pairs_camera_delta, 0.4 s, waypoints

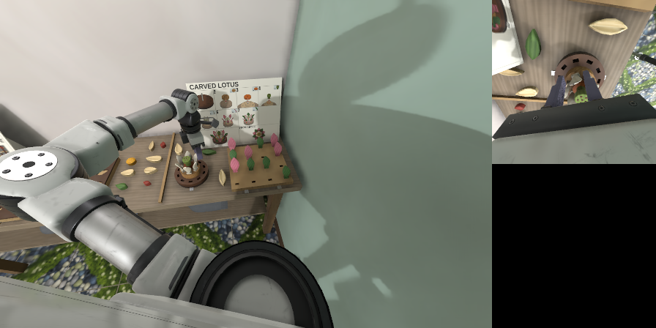R -197 -44 675, -3 67 74, 47 66 -58, 34. Base. Camera 1389, 0 -65 -76

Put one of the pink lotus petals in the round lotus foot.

position x=+25 y=-2 z=-3 rotation rx=+0.0 ry=+31.6 rz=+36.8 | base forward=+0 left=+1 turn_left=+0.0
